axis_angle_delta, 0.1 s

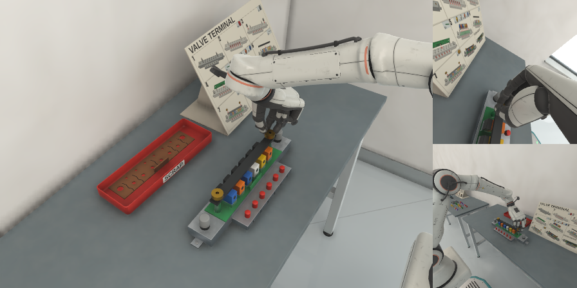R 627 -169 937, 3 -1 -100, -25 -97 0, 2, tips 31 57 174, 32 75 175, 8 86 178, -14 61 79, -31 59 72. Base. Camera 305 631 1695, 38 -61 -69, -86 -51 -1

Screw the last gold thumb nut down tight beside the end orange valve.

position: -0.4 0.3 -0.8; rotation: 0.03 0.06 -1.00 23.1; gripper: 0.0; thumb: -0.7 2.1 -0.9; index: -0.1 -0.7 -0.3; middle: 0.0 -1.6 -0.7; ring: 0.0 0.0 0.0; little: 0.1 -0.1 0.1
